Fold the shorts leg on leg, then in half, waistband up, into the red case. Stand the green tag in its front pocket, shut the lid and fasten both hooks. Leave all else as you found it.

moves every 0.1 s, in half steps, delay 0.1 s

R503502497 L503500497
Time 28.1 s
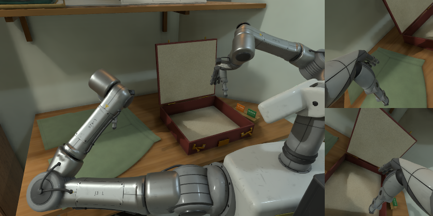C531 R563597463500600500485500599104t509490633i525612635m507613635r489613631e655564440 L451617431500600500515500401104t509510633i525388635m507387635r489387631e425622344

L510500504e500496500
L523500513500498500500e497474500
L543498524e498466514
L557496535501496501500e503480542
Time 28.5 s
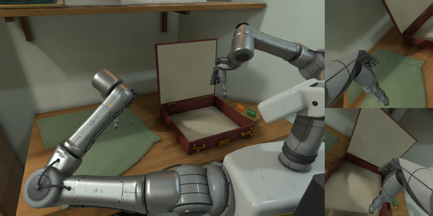C531 R562597463501600500485500599104t509490633i525612635m507613635r489613631e654564441 L454617433500600499516499401104t509510633i525388635m507387635r489387631e424618344

L569496543503496500500
L581498547501496499500
L587496550501494499500e521488588
L587496550501494499500e525488586
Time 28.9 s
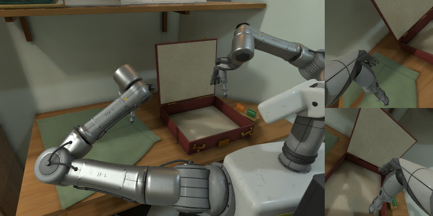C531 R563597463501600500485500599104t509490633i525612635m507613635r489613631e655564440 L469617443499600499520499402104t509510633i525388635m507387635r489387631e426612357

L587496550501496499500e526486579
L585498551501496499500e530486577
L580498549503496500500e530482569
L574498544503496500500e531484559
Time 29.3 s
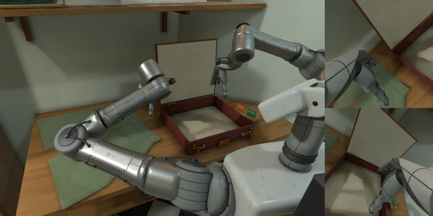C531 R563597463501600500485500599104t509490633i525612635m507613635r489613631e655564440 L487617455499600499524499403104t509510633i525388635m507387635r489387631e432606377

L560498535e525486544
L545500524501498499500e517494529
L529498515
hold
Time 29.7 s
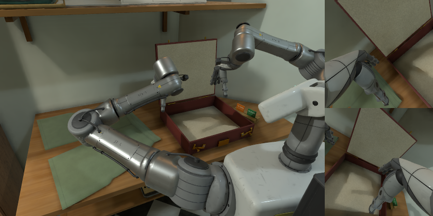C531 R563597463501600500485500599104t509490633i525612635m507613635r489613631e655564440 L498616462499600499526500403104t509510633i525388635m507387635r489387631e439600389

L505500497501500499500
hold
L504500498
hold
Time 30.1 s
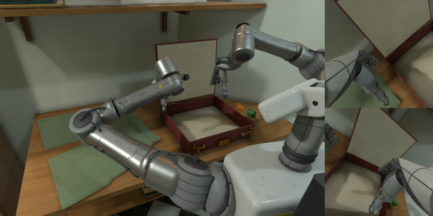C531 R563597463501600500485500599104t509490633i525612635m507613635r489613631e655564440 L499616462500600500526500403104t509510633i525388635m507387635r489387631e440600390

hold
L507500498
hold
L505500497
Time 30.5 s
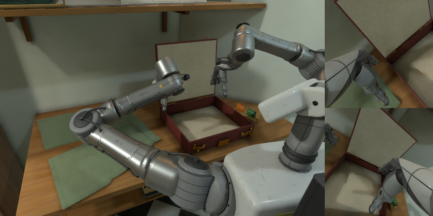C531 R563597463500600500485500599104t509490633i525612635m507613635r489613631e655564440 L499616463500600500526500403104t509510633i525388635m507387635r489387631e440600391

hold
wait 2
B500505502
B502514506
B503523510
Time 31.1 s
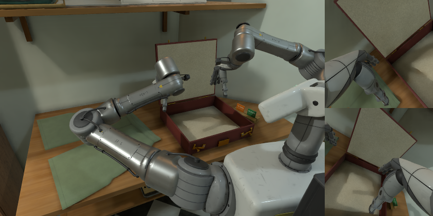C531 R562597463500600500485500599104t509490633i525612635m507613635r489613631e654564441 L499616462499600500526500404104t509510633i525388635m507387635r489387631e439600390

R487502502 B503532514
B505543518
B506551521
B507557524
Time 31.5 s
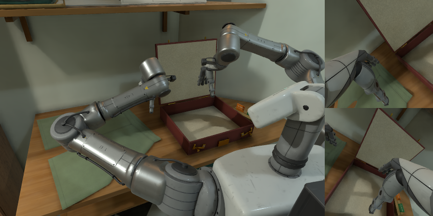C531 R543597460500600500480500598104t509490633i525612635m507613635r489613631e632564443 L480616457499600500530500405104t509510633i525388635m507387635r489387631e422601382

B507561526
B507564527
B506566529
B506567529
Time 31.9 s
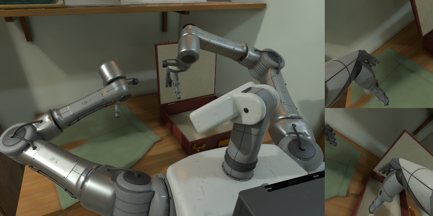C531 R505597456500600500473500596104t509490633i525612635m507613635r489613631e596564445 L443617448500600500538500407104t509510633i525388635m507387635r489387631e392601368

B506567529
B506564528
B506559526
B506555524
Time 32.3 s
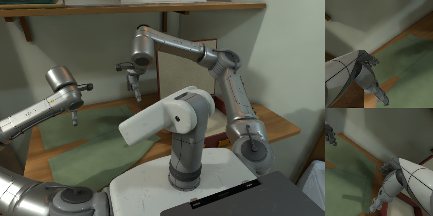C531 R464598446501600500465500593104t509490633i525612635m507613635r489613631e556564444 L402617432500600500546500411104t509510633i525388635m507387635r489387631e359601349

B505548521
B504541517
B503532514
B503523510
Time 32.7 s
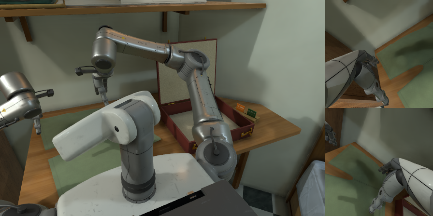C531 R435598437501600500459500591104t509490633i525612635m507613635r489613631e527564441 L374617419500600500551500414104t509510633i525388635m507387635r489387631e336601333

B502513506
hold
hold
hold
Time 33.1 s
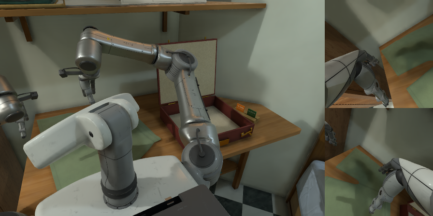C531 R426598434501600500457500590104t509490633i525612635m507613635r489613631e518564439 L366617415500600500553500415104t509510633i525388635m507387635r489387631e330601328

hold
hold
hold
hold
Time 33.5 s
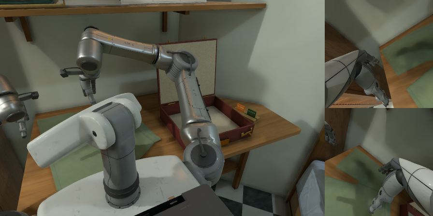C531 R426597434500600500457500590104t509490633i525612635m507613635r489613631e518564439 L366617415500600500553500415104t509510633i525388635m507387635r489387631e330601328

R511502512t500501500i500499500m500499500r500499500 L502498510t500499500i500501500m500501500r500501500
R516504527500498500500m500498500r500498500 L499502523i500502500m500502500r500502500
R523510544t500504501i500498501r500497500 L496504534t500496501i500502501r500503500
R526514555500498500500t500510502i500494501m500496500r500495500 L493506544t500490502i500506501m500504500r500505500
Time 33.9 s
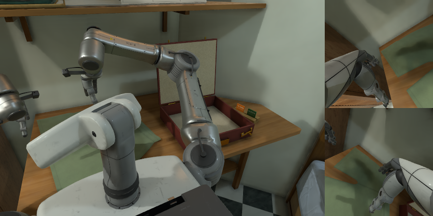C531 R428598437501600500456500590104t509491633i525611635m507612635r489612631e520565440 L365617417500600500553500415104t509509633i525389635m507388635r489388631e330602330

R531516562500496500500t501504500i500496500m500497500r500498500 L492510552t501496500i500504500m500503500r500502500
R531520568t500502499i500496499m500495500r500496500 L492512554t500497500i500501500m500501500r500504500
R531524570500496503500t499500500i500501500m500499500r500496500 L491512556501498501500t500485501i500507501m500505500r500504500
R530526569501496501500t500513501i500493501m500494500r500494500 L488514556t500500499i500503500m500503500r500503500
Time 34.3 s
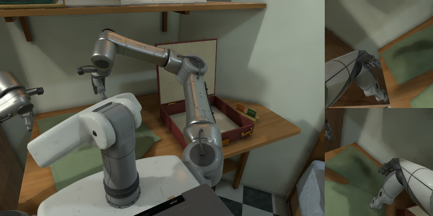C531 R433602450501600500454501589093t510497634i525605635m506607635r489608631e529570442 L363619429500600499553499415094t510503634i525393636m506392635r489392631e333604337

R527528566501496501500t500503500i500496500m500497500r500499500 L488518553t500500499i500502499m500505500r500504500
R522530562500496500500t500500499m500495500r500497500 L486518552t500503499i500501499m500505500r500505500
R521532561500496500500t500499499i500498499m500495500r500496500 L486520552t500498500i500504500m500505500r500505500
R518534558t500507500i500496500m500497500r500494500 L486520552t501496500i500505500m500505500r500505500
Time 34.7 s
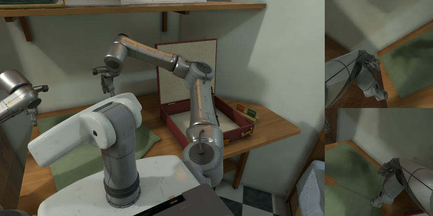C531 R439609466501600500451501587083t511502634i525601636m506603635r489603631e537577444 L360623441500600499554499416084t511498634i525398635m506398635r489398631e337606345

R515534559501498501500t501522500i499488501m500494500r500495500 L486522549i500505500m500505500r500504500
R512534559501496501500t500500499i500498500m500498500r500498500 L486522549t500496500i500502500m500502500r500504500
R509536556501496501500t500497500i500498500m500495500r500497500 L486522546t501482499i500510500m500506499r500504500
R508538555501496501500t500502500i501500500m500498500r500495500 L486524546501498501500t500498500i500502500m500503500e522506533
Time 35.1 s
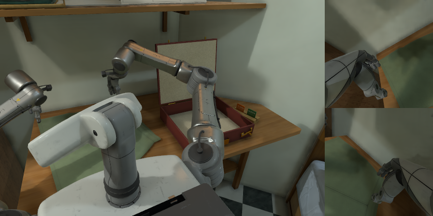C531 R442617479501600500448501586063t513515634i524593636m506596635r489597631e540583445 L357628453500600499554499416074t511494634i525404635m506403635r489404631e341608352

R505540552501496501500t501519499i500492500m500496500r500494500 L484526545t500500499i500503500m500505500r500504500e522506530
R500540551t500500499i500499500m500498500r500499500 L484526545t500497500i500503500m500501501r500505500
R496540550501498501500t499496500i500498500m500495500r500497500 L484524545t501485499i500508500m500503500
R493544547t499497500i500499500m500498500 L484526542t500499500i500501500
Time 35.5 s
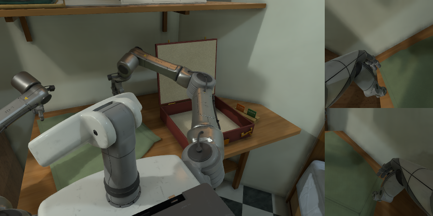C531 R443626492500600500446500584054t514520634i525589636m506593635r489592631e539589446 L353634463500600499554499416062t512487634i525410636m506408635r489409631e345609359

R493546544t500502500 L484530542i500499500m500504500r500501500
R491550543t500501500i500500499m500498500 L483532541t499506500i500499500r500502500
R491554543m500499500r500498500 L482536538i500501500r500501500
R490556542t500505500i500498500m500498500 L481538537t500499500i500502500m500501500r500501500
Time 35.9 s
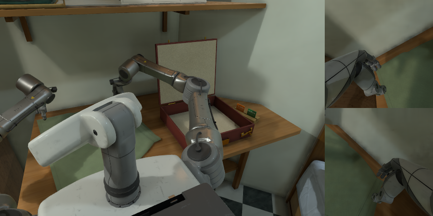C531 R441638504500600500446500584057t513516634i525589635m506589635r489589631e533597447 L349642474500600499554499416057t513485634i525412636m506412635r489412631e353612367

R489554536501500501500t500499500i500498500 L482538532m500501500
R489548530t500501500r500499500 L483532528r500501500
R490538523t500497500i500499500m500498500 L487524521
R492524515 L491518513
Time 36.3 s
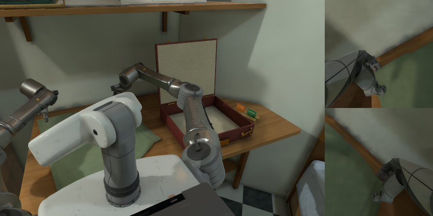C531 R439649511500600499445501584054t513517634i525587635m506588635r489587631e529602448 L345650481500600499554499416055t513485634i525414636m506413635r489413631e357614372

R496512504 L496508504
hold
hold
hold
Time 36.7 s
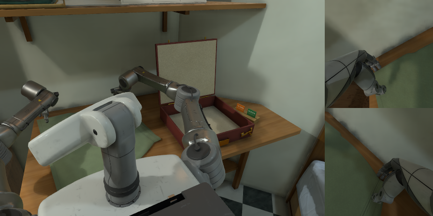C531 R438653514500600500445500584055t513515634i525586635m506587635r489587631e527604448 L344652483500600499554500416055t513485634i525414636m506413635r489413631e359615373

hold
hold
R500496497 L498498496
R498496496 L497496495
R500496494
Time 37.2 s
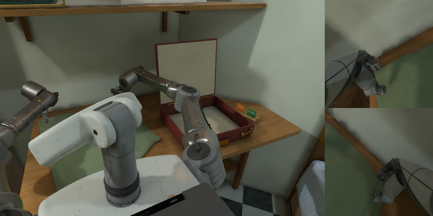C531 R438652514500600500446500584055t513515634i525586635m506587635r489587631e527604448 L344652483500600500555500416055t513485634i525414636m506413635r489413631e359615373

hold
hold
hold
R500502497 L500502497
R500508497 L500510497501500499500
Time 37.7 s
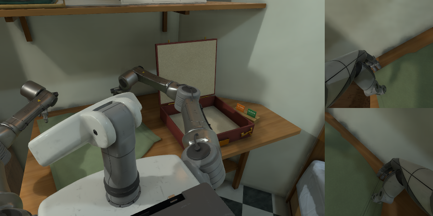C531 R438652513500600500446500584055t513515634i525586635m506587635r489587631e527604448 L344652483500600500555500416055t513485634i525414636m506413635r489413631e359615373

R501516499500498500500 L500516497
R501518499 L500518497
R500514497500500500500 L503516497
R500508497 L503508497
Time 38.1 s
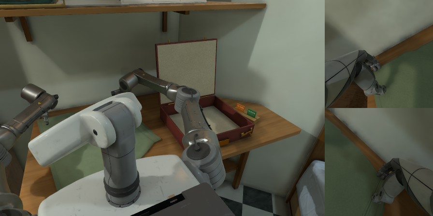C531 R438656514500600500445500583055t513515634i525586635m506587635r489587631e527606448 L343656483500600500555500416055t513485634i525414636m506413635r489413631e359617372

R500504497 L500504497
R500502497 L500504497
R500502497 L501506496
L501506496
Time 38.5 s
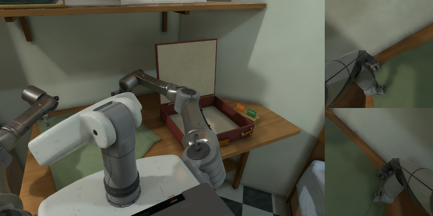C531 R437657513500600500445500584055t513515634i525586635m506586635r489587631e527607448 L344657483500600500555500416055t513485634i525414636m506413635r489413631e359618372

R500502497 L500508497
Lm500501500
R501504499 Lt500500501
Rm501499500
hold
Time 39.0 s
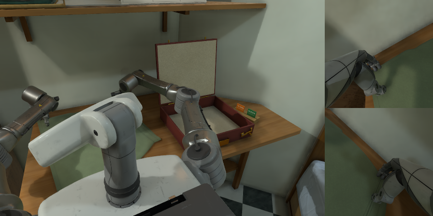C531 R438657513500600500445500584055t513515634i525586635m506587635r489587631e527607448 L344658483500600501555501416055t513485634i525414636m506413635r489413631e359618372

hold
R500504497t500502500i500497500m500497500r500497500 L501508496t500498500i500503500m500503500r500503500
R501504496t500509499i500495500m500498500r500494500 L502508494t500492499i500504500m500502500r500506500
R502504494t502521497i499489499m500494499 L504508493t501480496i499511498m500505499
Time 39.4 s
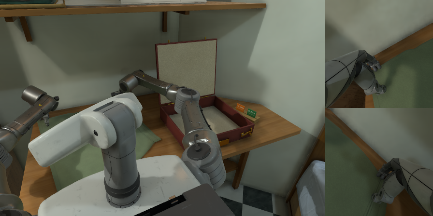C531 R438658513500600500445500584053t513516634i525585635m507585635r489585631e527607448 L344658483500600500555500416053t513483634i525415636m506415635r489415631e359618372

R504504493t503535491i499481496m499490498r500496500 L504506493t503467492i499518497m500509498r500504500
R505504494t503535488i499479495m499487497r500495500 L502506494t503465488i499522495m500512497r500504500
R505502494t501520493m500489499r500493500 L502504491t501479493m500511499r500506500
R505502494t498501501i500496500r500492500 L504504490t498497500i500507499r500508500
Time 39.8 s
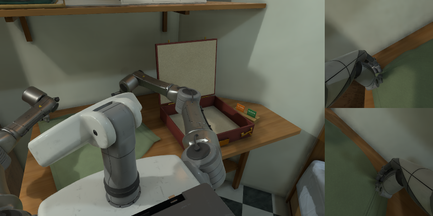C531 R438658512500600500445500583003t519551625i524565632m506574632r489578631e528607448 L344658482500600500555500416003t519449626i524433632m506426632r489421631e358619371

R505502494t497493504i500499501m500497501r500492500 L504504493t497506504i500502500m500503501r500508500
R504504493t497492504i500500501r500495500 L504504493t497507504i500501501m500501501
R504504493t497488504i500504501m500501501r499500500 L504506493t497511505i500497502m500498502r499500500
R505506494t497486504i501506502m500502502r500502500 L504506493t497514504i500495502r500498500
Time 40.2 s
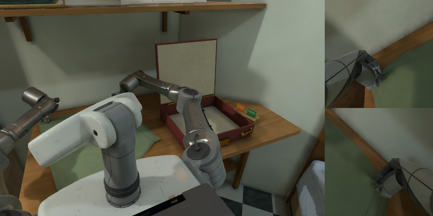C531 R439658512499600500445499583008t518544630i524565633m506570633r489570631e529607448 L345658481500600501555501416007t518455630i524434633m506430633r489430631e357620370

R505506494t498487504i501506502r500502500 L504508493t497514503i501494502m500498502r500497500
R505508494t499494503i501502502m500500502r500499500 L504508493t498508502i501498501m500501501r500501500
R505510494t499499501i500502501m500501501r500497500 L504508493t499501501i500498501m500498501r500504500
R504510493t501511497i499495499m500497499r500495500 L504508493t500491498i500503499m500501499r500505500
